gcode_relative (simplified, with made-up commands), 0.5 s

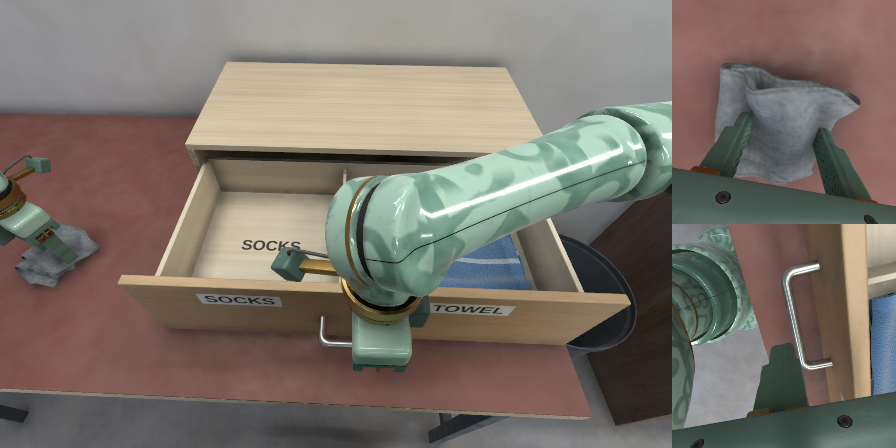R 288 -41 144, 0 -1 -100, 100 -4 0, 0. L 492 516 25, 1 1 -100, -43 -90 -1, 57. Base. Head 0 52. Camera 153 0 534, 62 0 -79, 0 -100 0

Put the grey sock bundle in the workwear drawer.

T2 G91 G1 X-2.2 Y0.4 Z1.5 A0.0 B0.1 C0.0 S33.5
